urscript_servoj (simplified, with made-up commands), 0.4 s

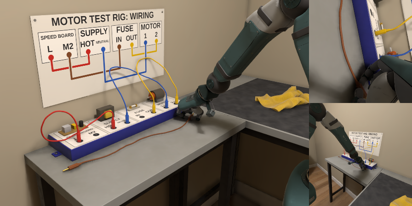R joints 28 20 122 -8 -43, 533 -260 0, 5 -48 -87, 100 9 0, 0, tips 18 36 106, 19 58 107, 7 43 64. Torso joints 477. Base. Camera 142 715 459, 46 -82 -35, -87 -49 0
servoj([0.4808, 0.3492, 2.1370, -0.1460, -0.7455])
rq_move(255)
set_thumb([0.018, 0.036, 0.106])
set_index([0.019, 0.058, 0.107])
set_middle([0.007, 0.043, 0.064])
set_torso([0.477])
set_base([0.000, 0.000, 0.0000])

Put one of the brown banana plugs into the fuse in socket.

servoj([0.4875, 0.2259, 2.2032, -0.1964, -0.6656])
set_thumb([0.018, 0.039, 0.104])
set_index([0.019, 0.053, 0.105])
set_middle([0.007, 0.044, 0.063])
set_base([0.000, 0.000, -0.0002])
